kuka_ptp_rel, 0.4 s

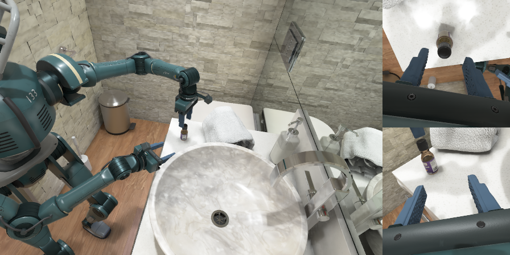R joints 35 -12 -57 79 -138 34 -18, 432 300 920, 28 92 -26, 96 -30 -1, 64. L joints 65 73 -52 96 -96 104 -160, 432 442 974, 1 0 -100, 0 -100 0, 53. Torso joints 367. Camera 749 -205 1608, -29 67 -68, 87 48 9

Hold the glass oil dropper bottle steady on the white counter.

L: PTP_REL {A1 -3.11, A2 0.58, A3 -1.18, A4 0.18, A5 -0.86, A6 -4.17, A7 -0.35}
